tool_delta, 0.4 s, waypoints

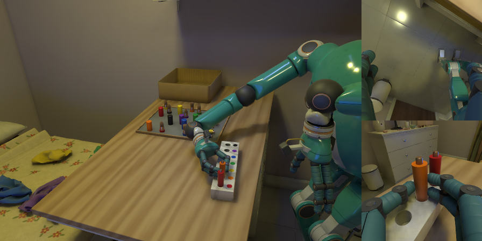R 110 567 773, 35 17 -92, -93 0 -36, 15, tips 0 -17 145, 12 15 146, -12 15 146. L 290 456 544, 0 100 0, -8 0 100, 126, tips 0 75 145, 12 -74 147, -12 -74 147. Camera 1411, -2 44 90, 100 4 0

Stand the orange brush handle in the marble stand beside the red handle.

R499500499501502501508t500495500i500504500m500504500 L500500501500500500500
